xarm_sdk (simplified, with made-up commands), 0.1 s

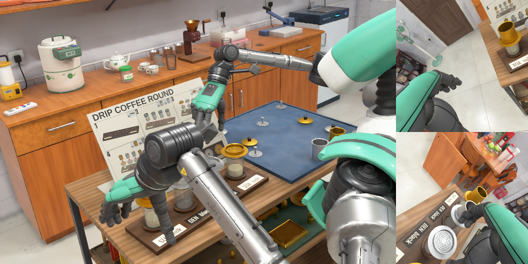R 511 11 198, 1 0 -100, -2 100 0, 66, tips 15 6 125, 24 87 125, 7 88 126, -10 40 66, -21 39 60. L 349 447 243, 0 0 -100, -100 1 0, 96, tips 15 12 123, 21 -106 124, 4 -106 125, -13 -107 122, -28 -104 102. Base. Camera -84 818 685, 56 -70 -43, -80 -60 -7
right.set_servo_cartesian([511.4, 11.1, 198.3, -180.0, 0.8, -178.8])
right.set_gripper_position(587)
right.move_thumb(15.2, 6.3, 124.6)
right.move_index(24.2, 87.4, 125.3)
right.move_middle(6.5, 87.7, 125.5)
right.move_ring(-10.0, 40.2, 66.1)
right.move_little(-21.0, 39.1, 59.7)
left.set_servo_cartesian([349.4, 446.8, 242.9, -179.8, -0.1, -90.5])
left.set_gripper_position(850)
left.move_thumb(15.1, 12.0, 123.1)
left.move_index(21.1, -105.7, 124.2)
left.move_middle(4.0, -106.3, 125.3)
left.move_ring(-12.5, -106.8, 121.6)
left.move_little(-28.1, -104.4, 102.2)
base.move(0.0, 0.0, 0.0)

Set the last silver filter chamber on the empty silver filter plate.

right.set_servo_cartesian([500.3, -45.8, 198.0, -179.7, 0.3, -178.7])
right.set_gripper_position(592)
right.move_thumb(15.2, 6.0, 124.6)
right.move_index(24.2, 87.7, 125.3)
right.move_middle(6.5, 88.1, 125.6)
right.move_little(-20.6, 39.1, 59.9)
left.set_servo_cartesian([349.5, 446.8, 243.3, -179.8, 0.0, -90.5])
base.move(0.0, 0.1, 0.0)
